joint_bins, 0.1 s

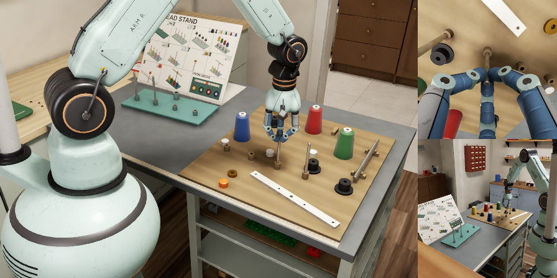R joints 29 34 105 4 38 -117, 432 -239 116, 0 0 -100, 9 100 0, 3, tips 0 -10 146, 8 4 146, -8 5 146. Torso joints 317. Base. Camera -457 -629 707, 69 49 -53, 57 -82 -2

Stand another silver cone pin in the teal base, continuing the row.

127 122 127 127 135 129 0 128 128 128 128 128 128 128 128 128 128 128 128 128
